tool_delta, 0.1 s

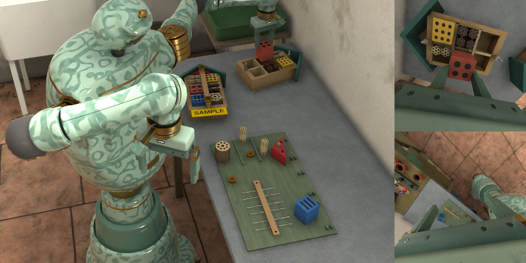R -78 806 773, 0 100 1, -94 -1 35, 110. L 248 1130 1784, 0 100 0, -92 0 -40, 51. Base. Camera 1262, -1 67 74, 100 2 0

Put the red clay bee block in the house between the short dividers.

R500500500 L500500504500500500494 B500500500
